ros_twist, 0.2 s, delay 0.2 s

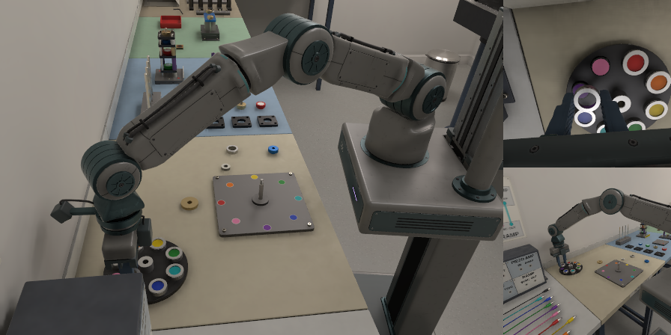R 614 394 902, 0 0 -100, 17 -99 0, 31. Base. Camera 415 879 1490, 0 -81 -58, -100 -3 5

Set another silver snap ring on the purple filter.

twist: {linear: {x: 0.001, y: 0.005, z: -0.006}, angular: {x: 0.00, y: 0.00, z: 0.00}}
gripper: {position: 0.000}
cmd_vel: {linear: {x: 0.000, y: 0.000}, angular: {z: 0.00}}
